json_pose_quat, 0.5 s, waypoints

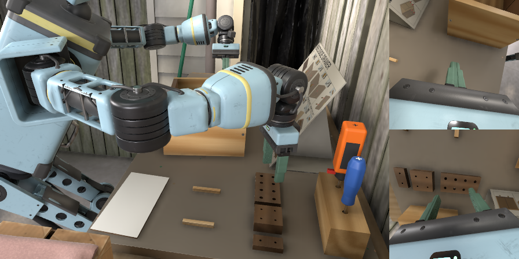R 566 -449 112, 0 0 -100, 6 100 0, 68. L 651 213 129, -15 -59 -79, -97 25 0, 0. Base. Camera 250 -1044 551, 19 87 -46, 98 -21 0
{"right": {"position": [0.566, -0.449, 0.112], "rotation": [0.002, -0.031, -1.000, 0.000], "gripper": 0.068}, "left": {"position": [0.651, 0.213, 0.129], "rotation": [0.253, 0.580, -0.748, 0.198], "gripper": 0.000}, "base": [0.000, 0.000, 0.000]}

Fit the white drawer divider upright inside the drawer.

{"right": {"position": [0.565, -0.448, 0.114], "rotation": [0.001, -0.031, -1.000, 0.000]}, "left": {"position": [0.650, 0.214, 0.129], "rotation": [0.253, 0.580, -0.748, 0.199]}, "base": [-0.030, 0.049, -0.100]}
